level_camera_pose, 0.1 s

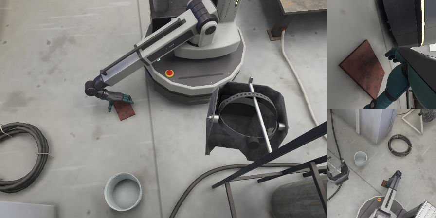R -250 1391 611, 22 87 -44, 90 0 44, 93, tips 15 -25 115, 21 118 110, 4 120 113, -13 121 110, -29 115 88. Camera 1433, 1 92 39, 100 -1 0
R438848403522587456590500544093t500500500i500500500m500500500r500500500l500500500

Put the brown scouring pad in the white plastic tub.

R438849403t500499500m500501500
